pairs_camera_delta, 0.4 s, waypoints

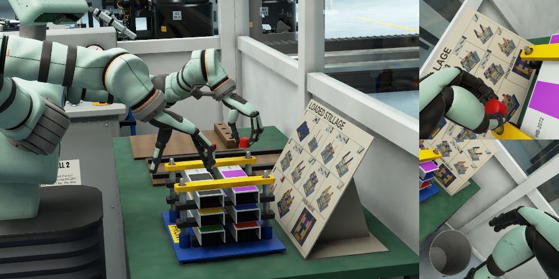R -51 49 1256, 2 97 26, 99 -7 15, 81, tips 13 -10 103, 18 89 104, 3 90 105. L 84 2 1668, 3 96 26, -95 -6 31, 18, tips 13 -23 104, 18 -53 105, 4 -54 105. Base. Camera 648, -3 -97 -26

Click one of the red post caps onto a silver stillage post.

R: position x=+0 y=+0 z=+0 rotation rx=+0.0 ry=+0.0 rz=-0.1 | L: position x=+28 y=+23 z=-87 rotation rx=-0.6 ry=+3.8 rz=+0.6 grip=-15 thumb thumb_x=+3 thumb_y=-14 thumb_z=-4 index index_x=-1 index_y=+9 index_z=-3 middle middle_x=+0 middle_y=+5 middle_z=-2 | base forward=+0 left=+0 turn_left=+0.0
